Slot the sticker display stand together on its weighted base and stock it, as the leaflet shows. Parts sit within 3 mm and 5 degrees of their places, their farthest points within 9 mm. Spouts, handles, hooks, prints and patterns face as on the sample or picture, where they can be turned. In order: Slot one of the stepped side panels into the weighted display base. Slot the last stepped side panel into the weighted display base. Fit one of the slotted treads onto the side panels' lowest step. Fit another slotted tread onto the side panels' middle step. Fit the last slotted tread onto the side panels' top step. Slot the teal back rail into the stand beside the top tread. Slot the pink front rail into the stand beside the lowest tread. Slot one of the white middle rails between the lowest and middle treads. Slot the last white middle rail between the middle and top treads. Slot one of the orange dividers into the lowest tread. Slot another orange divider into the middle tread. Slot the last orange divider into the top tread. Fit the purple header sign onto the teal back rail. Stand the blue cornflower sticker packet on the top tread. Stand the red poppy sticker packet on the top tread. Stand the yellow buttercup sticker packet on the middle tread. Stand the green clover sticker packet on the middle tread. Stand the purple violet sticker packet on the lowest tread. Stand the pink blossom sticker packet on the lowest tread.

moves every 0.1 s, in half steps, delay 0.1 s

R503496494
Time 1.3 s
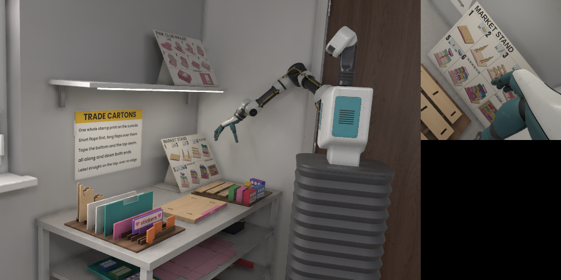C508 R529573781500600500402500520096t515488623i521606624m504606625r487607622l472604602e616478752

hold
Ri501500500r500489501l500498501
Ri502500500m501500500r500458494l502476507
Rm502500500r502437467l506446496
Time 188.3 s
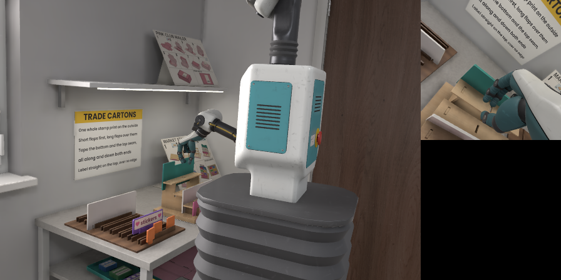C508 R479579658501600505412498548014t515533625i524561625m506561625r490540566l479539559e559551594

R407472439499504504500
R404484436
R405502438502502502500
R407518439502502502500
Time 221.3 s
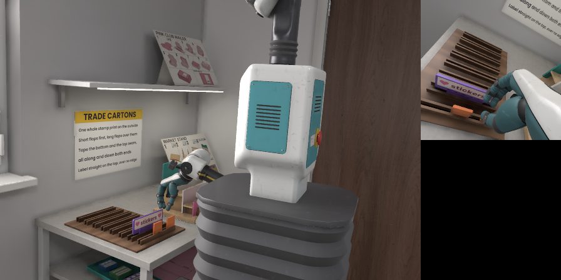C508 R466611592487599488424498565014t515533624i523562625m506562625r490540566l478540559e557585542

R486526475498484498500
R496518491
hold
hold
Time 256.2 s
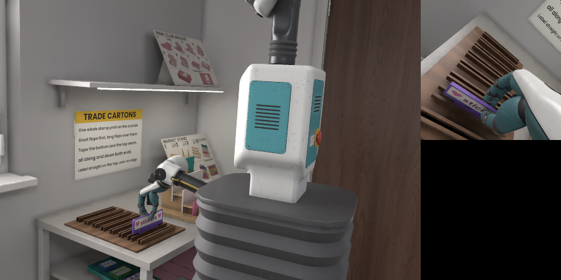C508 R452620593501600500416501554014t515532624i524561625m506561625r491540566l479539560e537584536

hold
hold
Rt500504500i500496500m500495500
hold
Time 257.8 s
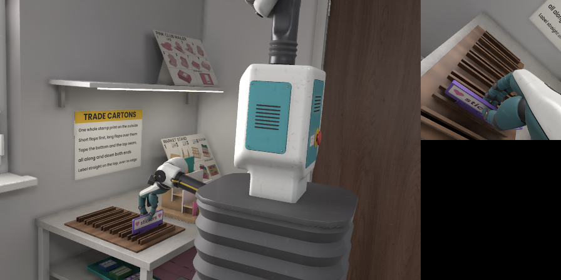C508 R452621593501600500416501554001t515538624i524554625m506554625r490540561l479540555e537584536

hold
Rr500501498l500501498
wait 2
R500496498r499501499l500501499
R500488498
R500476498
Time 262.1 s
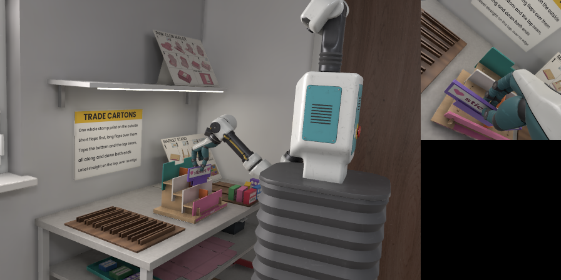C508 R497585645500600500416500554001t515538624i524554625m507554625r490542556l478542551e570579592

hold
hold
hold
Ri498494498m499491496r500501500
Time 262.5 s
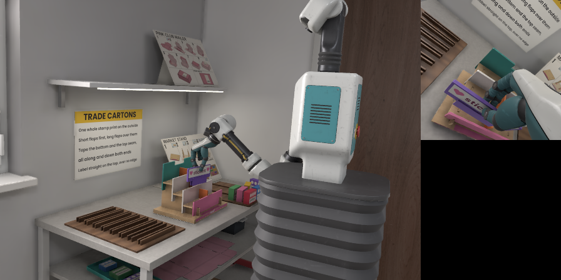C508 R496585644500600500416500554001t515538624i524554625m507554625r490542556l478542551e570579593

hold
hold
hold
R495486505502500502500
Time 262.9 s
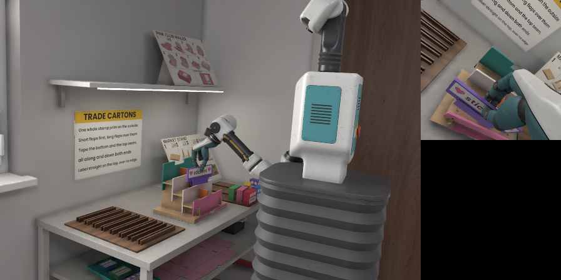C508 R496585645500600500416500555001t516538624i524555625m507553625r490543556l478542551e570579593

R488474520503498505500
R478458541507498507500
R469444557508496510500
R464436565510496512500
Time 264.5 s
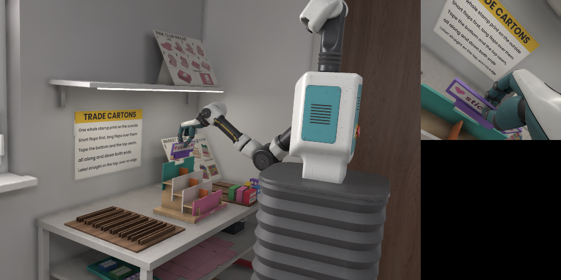C508 R477565680479597516415474546001t516538624i523555625m507553625r490543556l478542551e562564619

R502512498506484509500
R502510498505486507500
R502504498
R498500498
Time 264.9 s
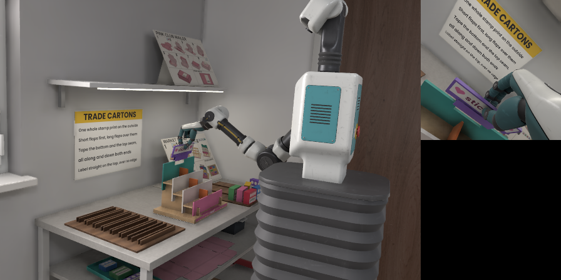C508 R477568680474595516413469538001t516538624i523555625m507553625r490543556l478542551e567566621

R496500499t499514495m499491495
R494496499
R494498501498500498500
R489498504496500491500
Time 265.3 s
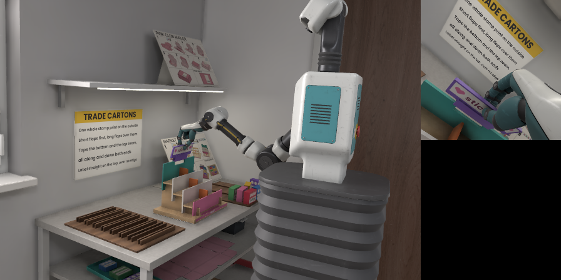C508 R476569680474595516413469538001t515538624i523555625m507553625r490543556l478542551e566565621

R487498506491500484500
R487496506489500480500
R487498504489500480500
R491500503491502482500
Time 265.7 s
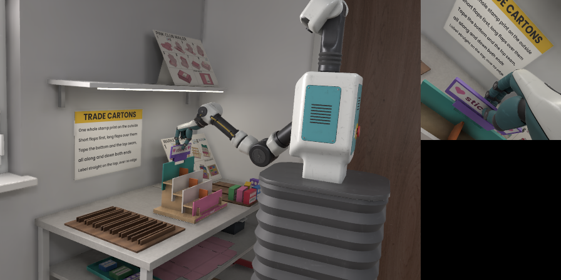C508 R473569682485598510410482540001t515538624i523555625m507553625r490543556l478542551e559560622

R496500501493502484500
R498500498496500491500
hold
hold
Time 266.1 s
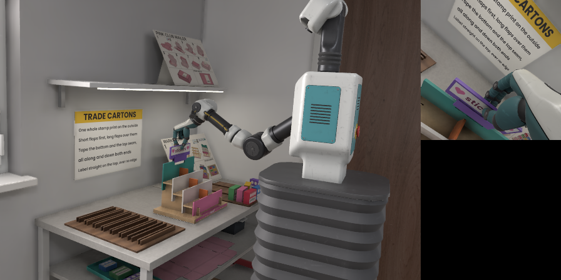C508 R472570682494600505409492541001t515538624i523555625m507553625r490543556l478542551e553554622

hold
R500504498t500516494i499492497m499491495
R500510498t500517494
R500514498i498492497m499490495
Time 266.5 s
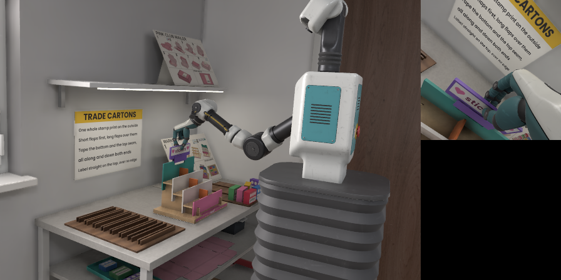C508 R472570682494600505409492541001t515538624i524555625m507553625r490543556l478542551e553554622

R500516498
R500516498
R501514496
R501508496
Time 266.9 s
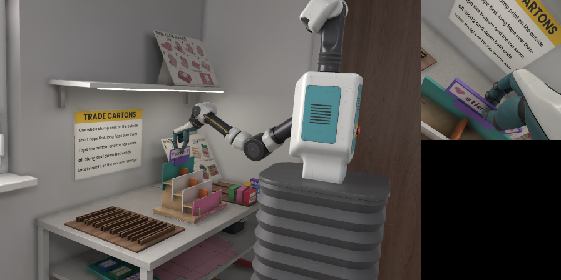C508 R472573683494600506409492541001t515538624i523554625m508553625r490543556l478542551e553555622

hold
R501504496
R501498496
hold
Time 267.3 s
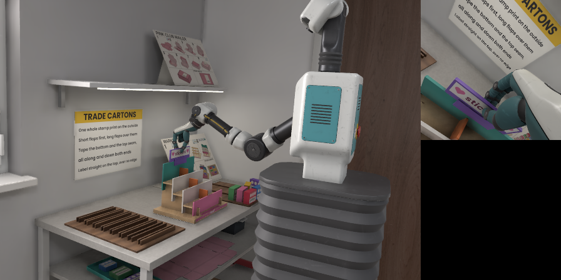C508 R472573683494600506409492541001t515538624i523555625m508553625r490543556l478542551e553555622

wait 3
R499498496
hold
Rt500513496i499494498m498492496
Rt500505499i500498500m499497499
Rt500499500i500501500m500501500
R501500496t500497500i500503500m501503500
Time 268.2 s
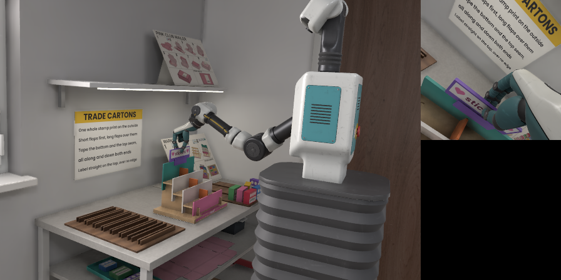C508 R472573683494600505409492541002t515537624i523555625m507553625r490543556l478542551e553554622

Rt500496500i500505500m501505500
hold
R501494496500500500500i500503500m500505500r500499502l500499501
Rm499503500r500498503l501498503
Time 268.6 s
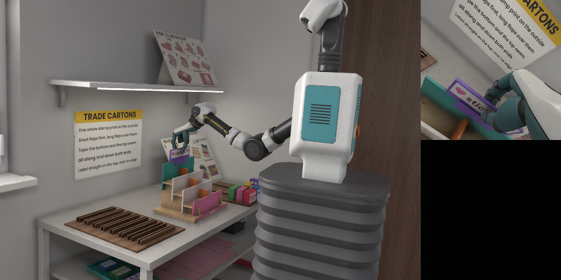C508 R472574682494600505409492541011t515533625i524560626m508558625r490543556l478542551e553555622

Ri500501500r500497504l501497504
Rm499501500r500499506l501499505
hold
Rr500500504l500500503
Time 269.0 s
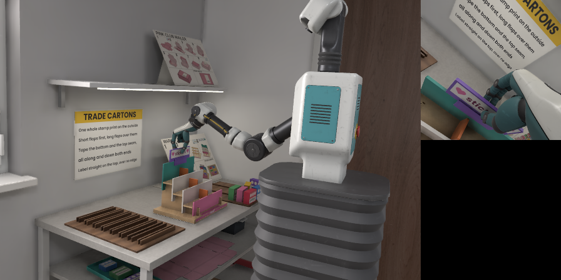C508 R472573682494600505409493541013t515533624i523561625m507561625r490540562l479539556e553555622

hold
Rr500500502l500500502
Rr500500501
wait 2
R502480498
R502462498
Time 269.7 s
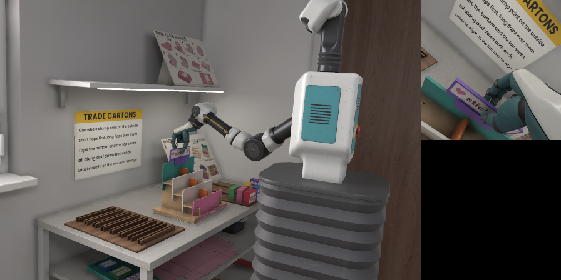C508 R472573682494600505409493541013t515533624i523561625m507561625r490540566l479539560e553555622

R506440499500502500500
R514434502500508500500
R540450515498520502500
R566472528498532502500t500494500i500506500m500506500
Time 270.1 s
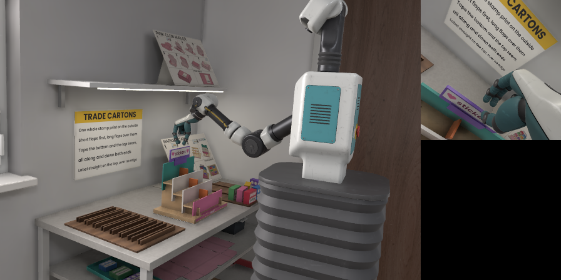C508 R474562683494600505411492544013t515533624i523561625m507561625r490540566l479539560e552552624

R581488535496538501500t500482500i500518500m500517500
R581492535496540501500t500472500i500527500m500528500
R581498535496540501500t500468500i500532500m499531501
R579504535498540500500t500479500m499522500
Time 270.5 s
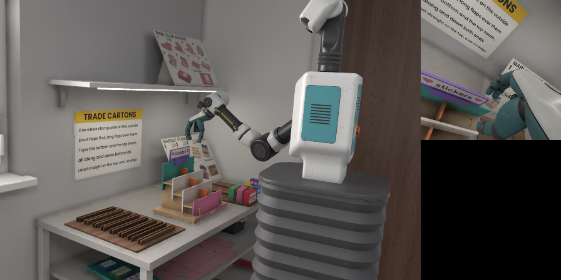C508 R490560691494600504426493567059t515510625i524584626m507585626r490540566l479539560e561555628

R579514533498540502500t500489499
R579522533498540502500
R579534535498538502500
R579542535497538504500
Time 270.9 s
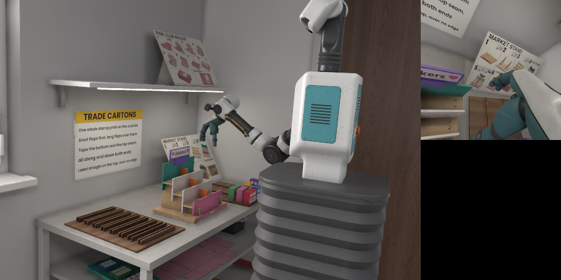C508 R506564699494600504448494585091t515494625i524600626m506601625r490540566l479539560e574559633

R579550535497540504500
R581552533497540504500
R579552533499540504500
R579552533499540504500
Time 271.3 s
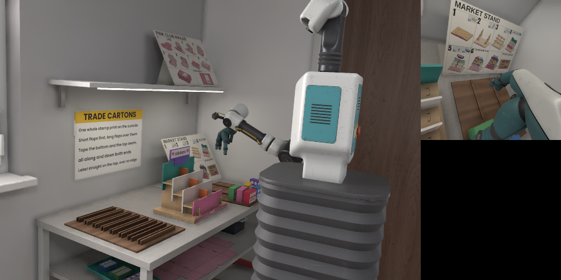C508 R523576707492600503475495597091t515494624i524600626m506601625r490540566l479539560e590561636

R579550535499540504500
R581552535497540504500
R579552535497540504500
R579552533500540502500
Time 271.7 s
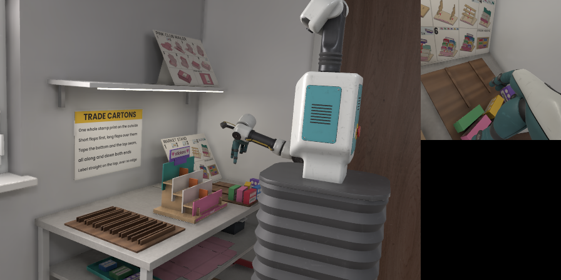C508 R539587715490599505503496600092t515494624i524600626m506601625r490540566l479539560e604561637

R579552533500540502500
R579552535499540504500
R579552535497540504500
R577552534497538504500
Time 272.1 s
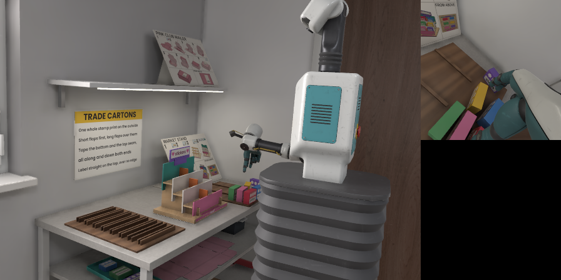C508 R556599723489599507532497595092t515494624i524600626m506601625r490540566l479539560e611559638

R578554532499538504500
R572552529500536502500
R549544519500526502500
R521536508500512500500
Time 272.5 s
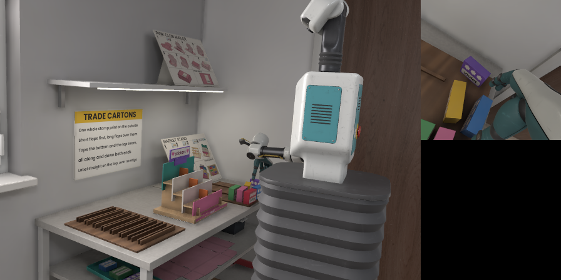C508 R571611730488599508556500583092t515494624i524600626m506601625r490540566l479539560e611559638

R506520499
hold
hold
hold
R498508498
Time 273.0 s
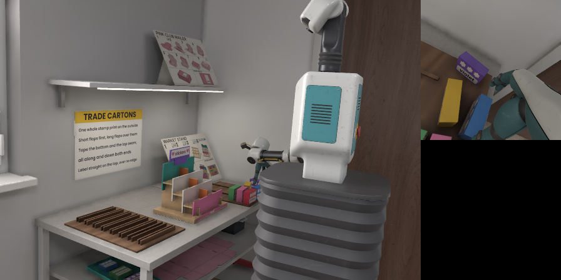C508 R573615731489599508558500581092t515494624i524600626m506601625r490540566l479539560e609560638

R496522497
R497528495
R499522496
R501512496
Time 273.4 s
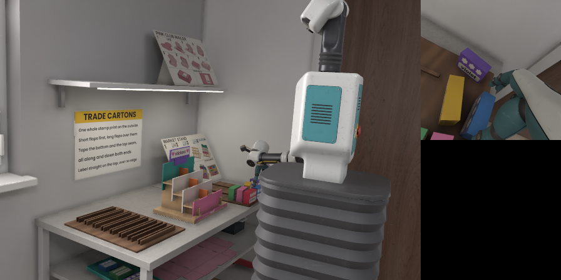C508 R572619730489599508558500582092t515494624i524600626m506601625r490540566l479539560e606561637

R502500498
R504496501
hold
R500498498
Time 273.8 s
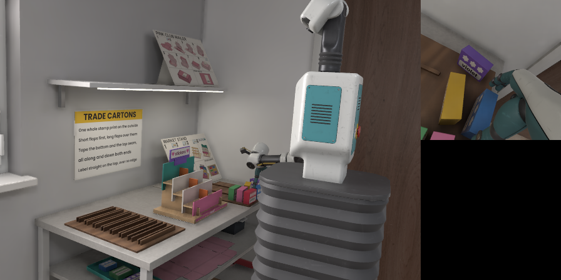C508 R573621731489599508558500582092t515493624i524600626m506601625r490540566l479539560e605562636

R499498496
R497504495
R499506496t500505500i500496500m500495500
R499504494
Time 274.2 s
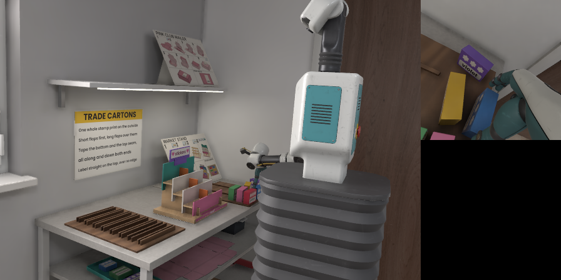C508 R573622731489599508558500582092t515493624i524600626m506601625r490540566l479539560e605562636

R497498493t500504500i500497500m500495500
Rt500498500i500497500m500495500
Ri500496500m501500500
hold
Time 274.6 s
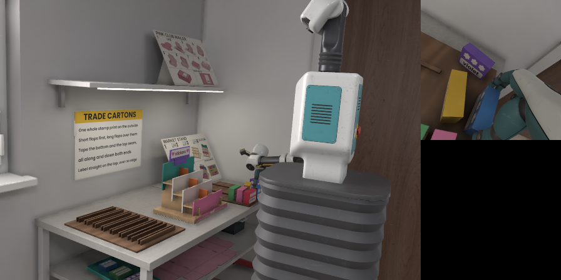C508 R572623730489599508558500582083t515497624i523595626m506595625r490540566l479539560e605563635

Ri500497500
Rt500502501i500501500m500498500
Rt500507501i500499500m500496500r500500499l500500499
Rt500512502i500496501m499494500r500500497l501500497
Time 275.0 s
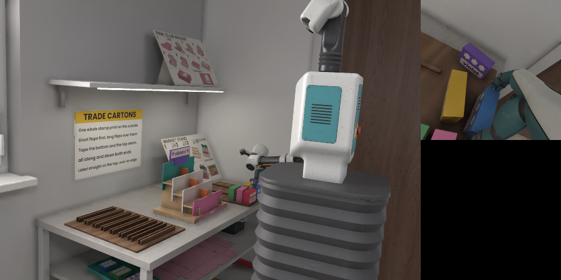C508 R572623730489599508558500582084t515495625i524593626m507595625r490540566l479539560e605563636

Rt500512501m500495500
R500488498t500510501i500494501m500494500r500500497l501501497
R501480496r500500497
R500468498r500500497l500500498
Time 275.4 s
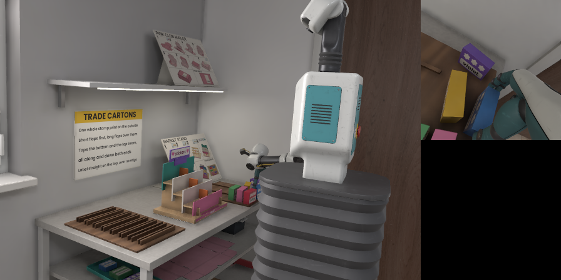C508 R572622730489599508558500582080t515498625i524593626m507593625r490540562l479540556e605562636

R500462498r500500497l500500498
R500462498
R499468496i499495500r500501497l500501498
R501480496
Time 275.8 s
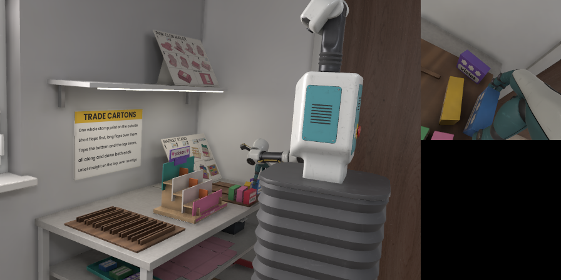C508 R572615730489599509558500581080t515498625i524593626m507593625r490540559l479540554e608561637

hold
Rr499501499l500501498
R498494498
R498492498
R498480498r500501499
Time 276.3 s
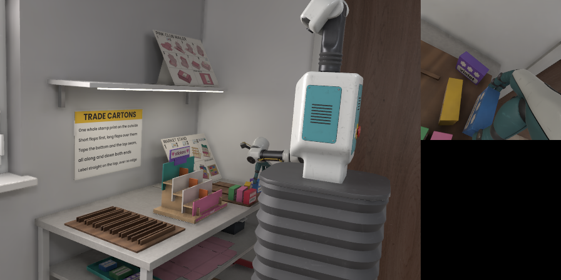C508 R572614730489599508558500582080t515498625i523593626m507593625r490542557l478542551e609560637

R497464495
R487442492
R474428485
R450428475
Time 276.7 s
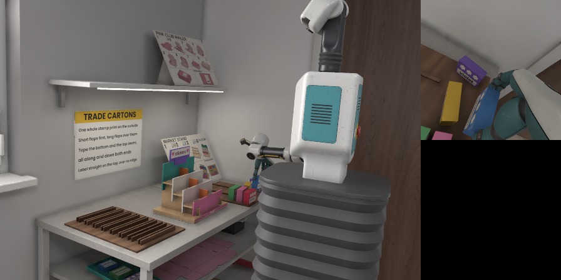C508 R571608729489599509558499582080t515498625i523593626m507593625r490543556l478542551e611558639

R429436465500498500500
R414446458
R408452455500496500500
R405456452500496500500
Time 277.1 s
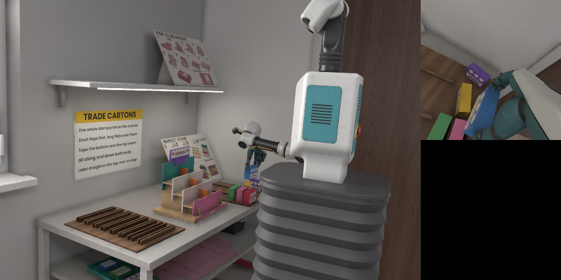C508 R558595723489599509557499582080t515498625i523593626m507593625r490543556l478542551e604559639

R407460453500496500500
R407462453
R407464455500496500500
R405466452
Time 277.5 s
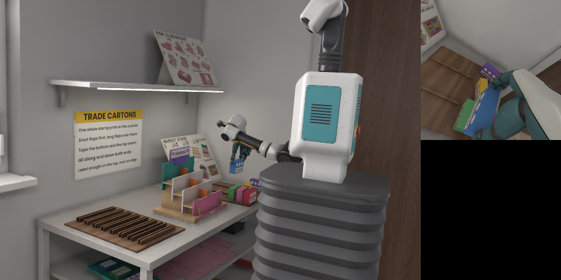C508 R541588715488599509555499583080t515498625i523593626m507593625r490543556l478542551e585563633

R405466452500496500500
R405466452
R405466452500496500500
R405468450
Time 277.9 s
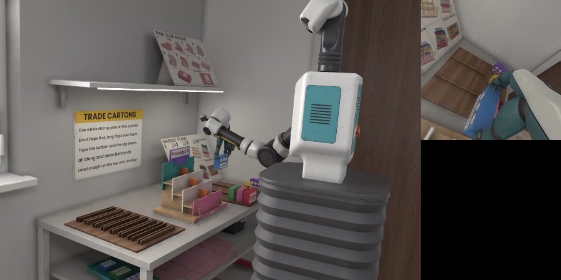C508 R519580704489599508553499585080t515498625i523593626m507593625r490543556l478542551e566561626

R407468453502496502500
R407468453
R410472455500496502500
R430502469
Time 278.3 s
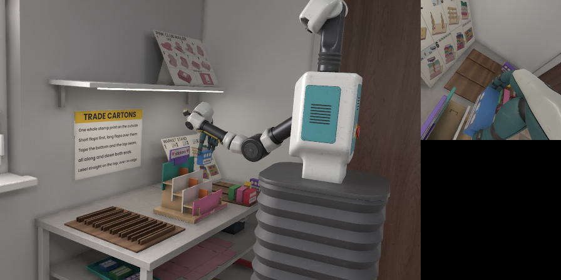C508 R498575694488599508551499586080t515498625i523593626m507593625r490543556l478542551e549554618

R453536488
R473544503
R480530509
R491512504
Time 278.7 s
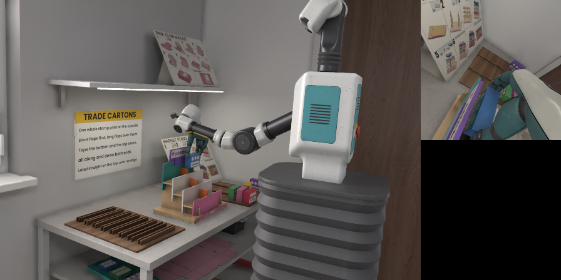C508 R487580691488599507550500587080t515498625i523593626m507593625r490543556l478542551e541547615

hold
hold
hold
hold
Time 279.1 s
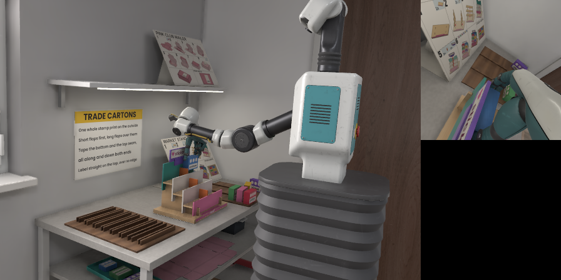C508 R485582692487599507550500586080t515498625i523593626m507593625r490543556l478542551e541546615

hold
hold
R502496498
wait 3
R503504496500500498500
R503514496501500496500
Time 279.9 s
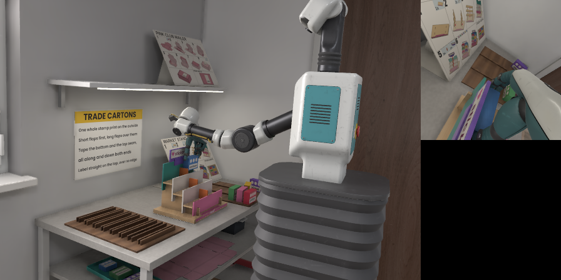C508 R485582692487599507550500587080t515498625i523593626m507593625r490543556l478542551e541546615

R503522496
R503524496
R503520496
R501514496
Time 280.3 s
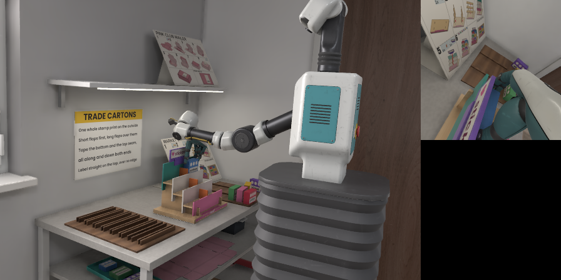C508 R486587692489599508550499586080t515498625i523593626m507593625r490543556l478542551e541546615

R501508496
R501504496
hold
hold
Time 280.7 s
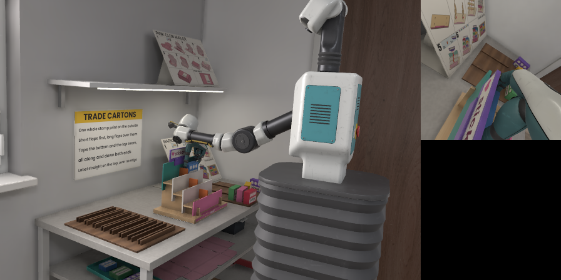C508 R486589692489599508550499586080t515498625i523593626m507593625r490543556l478542551e541547615

Rt500505501i500497500m500497500
Rt499500500i500499500m500499500
Rt500498500i500502500m500502500
Rt500497500i500504500m500504500
hold
Ri500503500m500503500
Rt500501500i500503500m500504500r500498503l500499501
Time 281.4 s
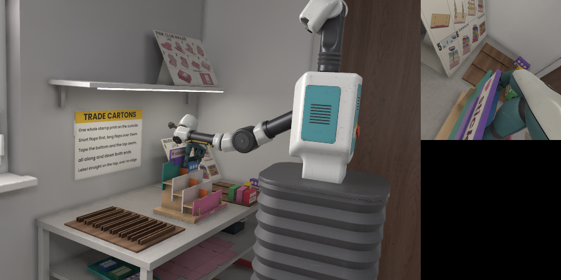C508 R486590692489599508550499586088t515494625i523597626m507597625r490543556l478542551e541547615

Rt500500499r500498506l501498506
Rt500499500l500498504
Ri500501500l501498504
Rr500500502l501499503
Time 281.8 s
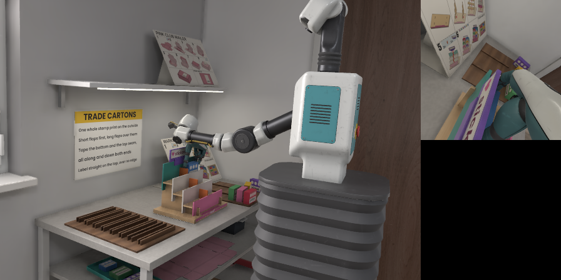C508 R486590692489599508550499587092t515493625i523600626m507600625r490540561l478540555e541547615

Rr500500502
Rr500500502l500500502
R502488498r500500502
R502474498r500500502l500500501
R509456494l500501501
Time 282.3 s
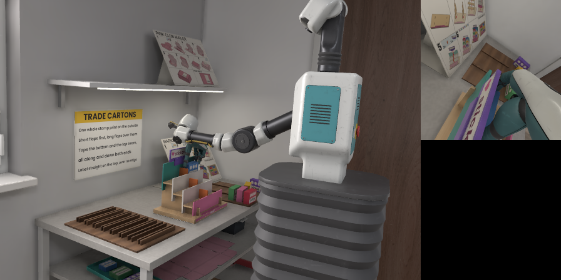C508 R486589692489599508550499587092t515493625i524601625m507600625r490540564l479539558e541547615

R521442487r500500501
R546456490
R577486502
R597516513
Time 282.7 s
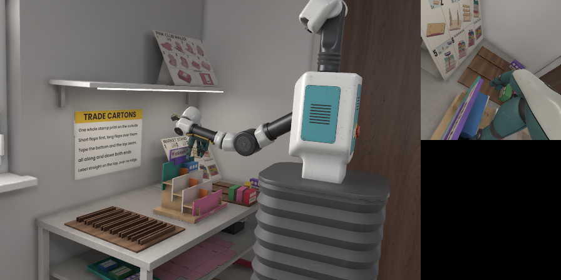C508 R490580691489599508550499586092t515493625i524601625m507600625r490540566l478539559e544551615

R602528520500502500500
R600534520
R598536520
R596536519
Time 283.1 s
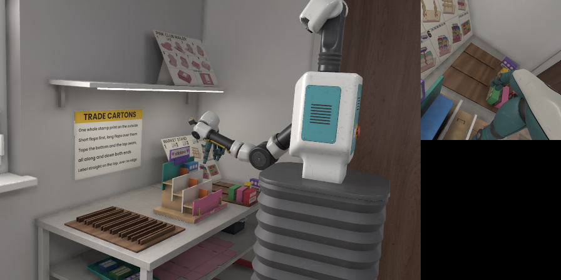C508 R511586695489599508551499586092t515493625i524601626m507600625r490540566l478539559e561563619

R598538520
R598542520
R596544521
R594546521
